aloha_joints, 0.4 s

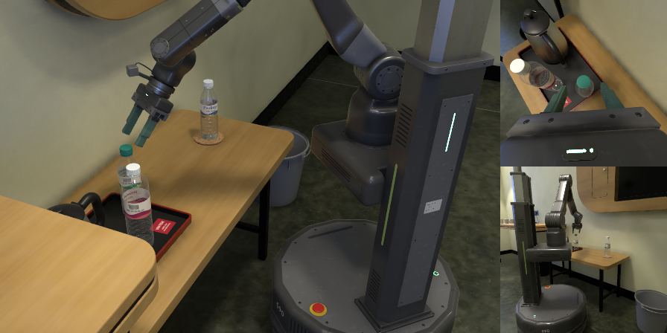R joints -76 47 81 40 24 120, 201 610 736, -13 58 -81, 97 23 1, 64. Torso joints 298. Camera -1025 803 1408, 78 -32 -53, -37 -93 2
[-1.328, 0.813, 1.417, 0.703, 0.420, 2.091, 0.58, 0.298]

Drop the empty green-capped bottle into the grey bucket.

[-1.343, 0.896, 1.359, 0.732, 0.392, 2.070, 0.58, 0.298]
